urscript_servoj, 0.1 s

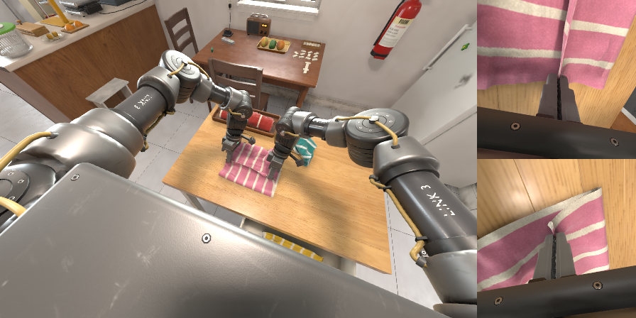R joints 82 -11 -124 57 -62 31 75, 473 9 867, -37 5 -93, -93 6 37, 2. L joints 85 15 -127 74 -66 23 -125, 482 221 867, -37 5 -93, -92 6 38, 2. Torso joints 838. Base. Camera 115 26 1520, 50 20 -84, 37 -93 0
servoj([1.4231, -0.1840, -2.1645, 0.9898, -1.0802, 0.5485, 1.3122]) # right
rq_move(250) # right
servoj([1.4866, 0.2646, -2.2088, 1.2999, -1.1461, 0.3977, -2.1734]) # left
rq_move(251) # left
set_torso([0.838])
set_base([0.000, 0.000, 0.0000])

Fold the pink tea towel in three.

servoj([1.4217, -0.1914, -2.1786, 0.9638, -1.0843, 0.5736, 1.2963]) # right
rq_move(253) # right
servoj([1.4849, 0.2533, -2.2114, 1.2815, -1.1481, 0.4080, -2.1796]) # left
rq_move(255) # left
set_base([0.000, 0.000, -0.0001])
